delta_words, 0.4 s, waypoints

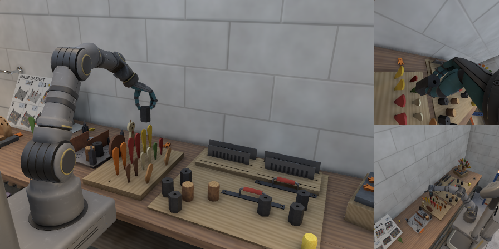R -168 402 1181, 0 100 -1, 95 0 32, 33, tips 12 16 104, 18 61 106, 3 62 105. Base. Camera 657, 0 38 93, 100 -1 0

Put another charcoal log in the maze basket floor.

R left 153 down 57 away 58 ccw 10 close 15t501512498i500492499m500495499 B500500500
